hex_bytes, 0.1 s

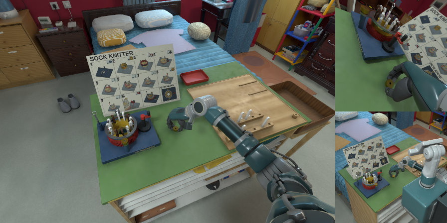R 38 632 475, 0 100 0, -87 0 49, 19, tips 14 30 124, 23 64 125, 5 64 125, -10 43 56, -22 42 51. Base. Head -20 47. Camera 648, 0 73 68, 100 0 0

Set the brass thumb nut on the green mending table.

800800800800800800F54800800800800800800800800800800800800800800800800800800800800
